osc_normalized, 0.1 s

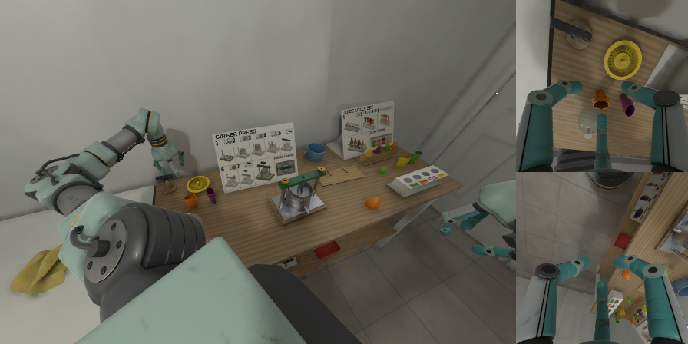R 520 -102 349, 7 1 -100, 51 86 4, 42, tips 0 -29 147, 25 14 147, -24 15 146. L 185 717 186, 7 5 -100, 91 40 9, 66, tips 0 41 147, 35 -20 146, -36 -21 146. Base. Head 48 43. Camera 80 64 694, 49 54 -69, 74 -67 0

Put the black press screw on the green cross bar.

[0.000, 0.000, 0.000, 0.000, 0.000, 0.000, 0.41, 0.000, 0.000, 0.000, 0.000, 0.000, 0.000, 0.000, 0.000, 0.000, -0.029, 0.074, -0.018, -0.005, -0.003, 0.116, 0.08, 0.000, 0.000, 0.000, 0.000, 0.000, 0.000, 0.000, 0.000, 0.000, 0.000, 0.000, 0.000, 0.000, 0.000]
